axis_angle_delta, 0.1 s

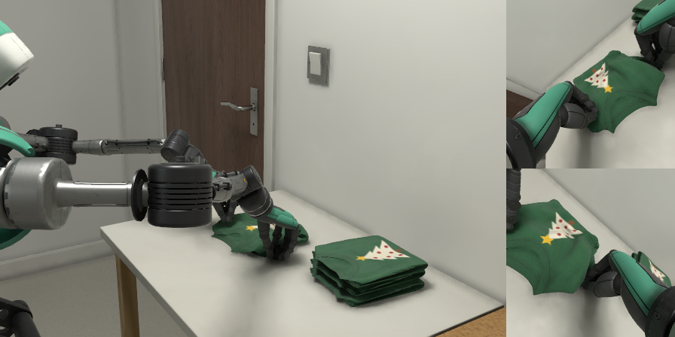R 651 -130 16, 1 6 -100, 99 10 2, 0, tips 15 39 125, 22 52 126, 3 50 125, -13 47 122, -28 49 109. L 631 52 39, 4 -8 -100, -99 13 -5, 0, tips 15 -43 124, 22 -52 126, 4 -49 125, -12 -51 122, -27 -53 109. Base. Camera -24 -1119 593, 51 81 -30, 85 -53 1

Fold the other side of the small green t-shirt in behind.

right position: 0.0 0.0 -0.2; rotation: -0.02 0.97 -0.25 0.1; gripper: 0.0; thumb: 0.5 3.8 -2.0; index: -0.2 -2.2 -1.0; middle: 0.1 -0.9 -0.5; ring: 0.0 0.0 0.0; little: 0.0 0.0 0.0
left position: -0.1 0.0 -0.2; rotation: 0.00 0.03 -1.00 0.5; gripper: 1.0; thumb: 0.0 1.3 0.1; index: 0.0 -1.2 0.1; middle: -0.1 -1.4 0.2; ring: 0.0 -1.1 0.0; little: -0.1 -1.1 0.0
base: 0.0 0.0 0.0
